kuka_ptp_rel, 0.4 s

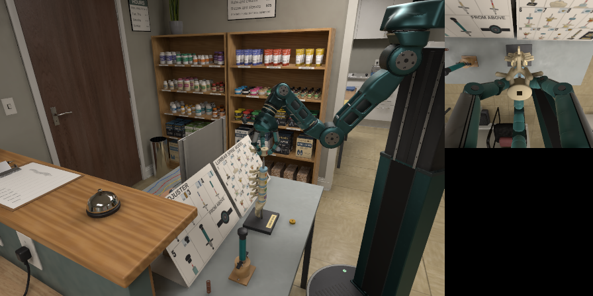R joints 32 28 109 29 -105 149, 486 -190 359, 0 0 -100, -97 -25 0, 32, tips 0 -25 152, 24 14 152, -17 10 152. Torso joints 833. Base. Camera 966 709 780, -29 -88 -37, -95 32 -3

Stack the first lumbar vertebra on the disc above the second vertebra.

PTP_REL {A1 -0.05, A2 -0.51, A3 -0.76, A4 -0.19, A5 1.12, A6 -0.60}
GRIP(16.8)
